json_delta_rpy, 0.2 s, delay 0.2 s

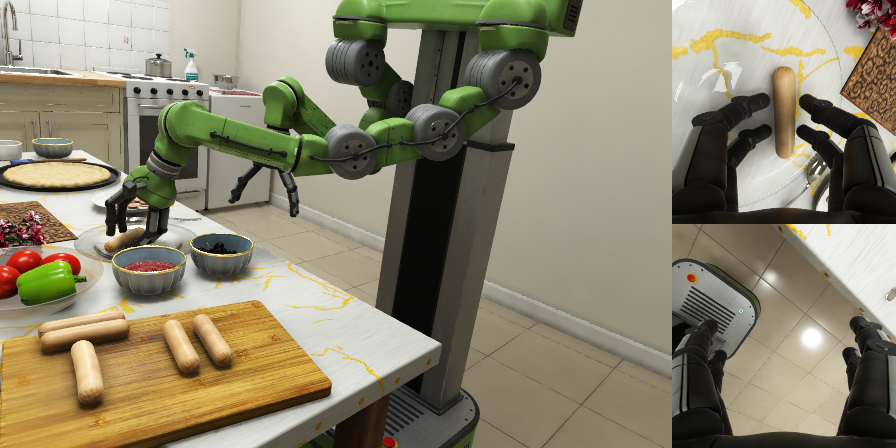R 317 -219 810, 12 -1 -99, 63 -77 9, 126, tips 18 -74 147, 18 74 147, -18 74 147, -18 -74 147. L 647 -218 788, 30 -32 -90, 43 -79 43, 28, tips 18 22 147, 18 -22 147, -18 -21 146, -18 22 147. Camera 1030 688 1151, -69 -65 -31, -71 70 11

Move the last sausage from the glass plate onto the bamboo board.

{"left": {"position": {"x": 0.8, "y": 0.0, "z": -0.8}, "grip": 0.13}}
